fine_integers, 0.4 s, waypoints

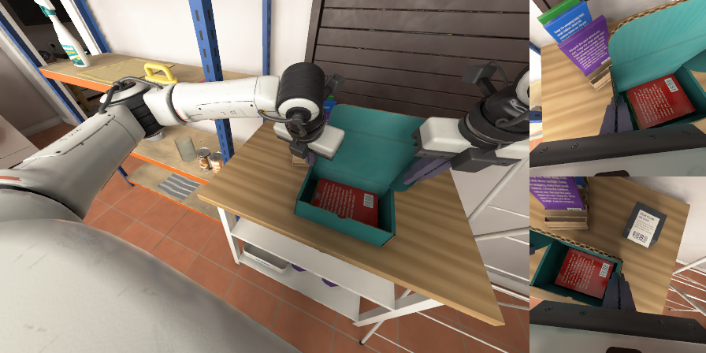R 545 -131 155, 35 5 -94, 23 -97 3, 2. L 533 95 133, 54 -6 -84, -16 -99 -3, 2. Base. Camera 142 37 450, 62 32 -72, 46 -89 0
54522,-13083,15531,-30610,-3671,-5552,203,53262,9520,13253,29928,-2495,8787,203,0,0,0

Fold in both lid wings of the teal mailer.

52893,-12373,14303,-30089,-458,-8511,0,52162,8452,11886,29365,645,11659,0,6,1,0
